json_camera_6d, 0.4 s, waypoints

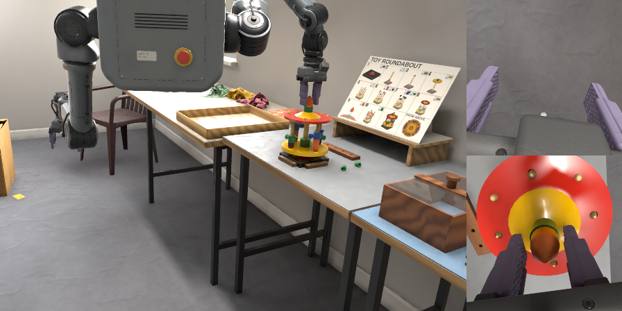R 269 -191 1458, -4 95 32, -90 11 -42, 41. L -695 -38 1718, -16 85 50, 99 12 13, 94. Base. Camera 1300, 4 -95 -32
{"right": {"position": [0.269, -0.191, 1.458], "rotation": [0.432, 0.305, -0.849, -0.901, 0.108, -0.420], "gripper": 0.041}, "left": {"position": [-0.695, -0.038, 1.718], "rotation": [-0.047, -0.518, 0.854, 0.985, 0.117, 0.125], "gripper": 0.094}, "base": [0.000, 0.000, 0.000]}

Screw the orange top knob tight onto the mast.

{"right": {"position": [0.268, -0.191, 1.458], "rotation": [0.969, 0.113, -0.219, -0.244, 0.305, -0.921], "gripper": 0.041}, "left": {"position": [-0.695, -0.038, 1.718], "rotation": [-0.047, -0.518, 0.854, 0.985, 0.116, 0.125], "gripper": 0.094}, "base": [0.000, 0.000, 0.000]}
